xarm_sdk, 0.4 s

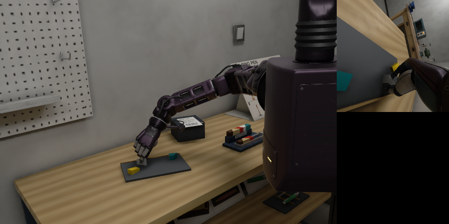R 455 -400 29, 40 -11 -91, 26 96 0, 8, tips 13 25 105, 13 55 105, 6 37 62, -8 34 55, -18 33 49. Base. Camera 239 552 481, 12 -95 -28, -99 -11 -5
arm.set_servo_cartesian([454.7, -400.4, 29.2, 179.9, 24.6, 164.8])
arm.set_gripper_position(88)
arm.move_thumb(12.9, 25.0, 104.6)
arm.move_index(12.5, 54.8, 105.2)
arm.move_middle(5.5, 36.9, 61.9)
arm.move_ring(-8.4, 34.3, 55.0)
arm.move_little(-18.2, 33.4, 49.4)
base.move(0.0, 0.0, 0.0)

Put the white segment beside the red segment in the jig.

arm.set_servo_cartesian([454.8, -400.4, 29.2, 179.9, 24.6, 164.8])
arm.set_gripper_position(0)
arm.move_thumb(13.9, 37.3, 100.7)
arm.move_index(14.8, 43.5, 101.4)
arm.move_middle(5.5, 37.0, 59.0)
arm.move_ring(-8.4, 34.3, 53.0)
arm.move_little(-17.2, 33.4, 47.4)
